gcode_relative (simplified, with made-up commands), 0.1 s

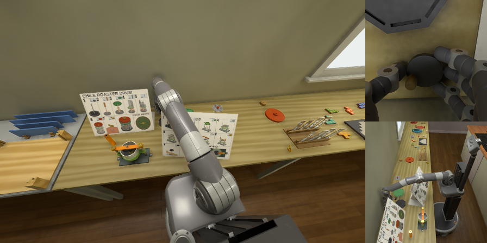R 803 94 27, 0 0 -100, 26 97 0, 56, tips 0 -42 176, 30 20 179, 0 38 178, -30 22 179. Base. Head -16 52. Camera 13 136 826, 60 -17 -78, -28 -96 0

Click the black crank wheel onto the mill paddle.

G91 G1 X0.0 Y0.0 Z0.0 A0.0 B0.0 C0.0 S37.5
M100 (thumb) 0.0 11.0 -2.9
M100 (index) 0.0 -2.3 -1.8
M100 (middle) 0.0 -5.8 -1.0
M100 (ring) 0.0 -6.6 -2.0
